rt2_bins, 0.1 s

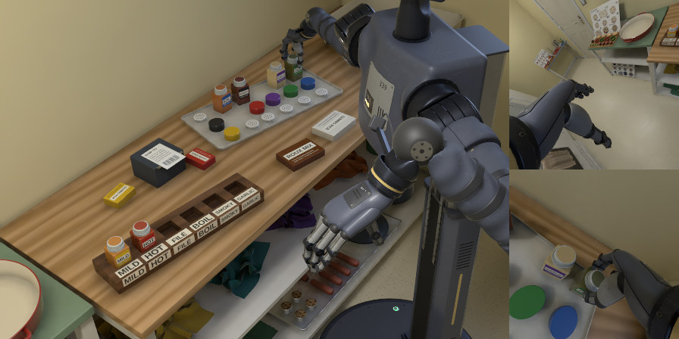R 45 -868 71, 0 0 -100, 43 -90 0, 42, tips 15 18 124, 24 75 125, 6 75 125, -10 40 63, -21 39 57. L 373 440 463, 0 0 -100, -100 0 0, 96, tips 15 12 123, 21 -106 124, 4 -106 125, -13 -107 122, -28 -104 102. Base. Camera 676 1172 1238, -17 -77 -61, -96 27 -6

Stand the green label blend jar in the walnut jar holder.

0 128 128 130 128 128 128 183 128 129 128 128 127 128 128 127 128 128 128 128 128 128 127 128 128 128 128 128 128 0 128 128 128 128 128 128 128 128 128 128 128 128 128 128 128 128 128 128
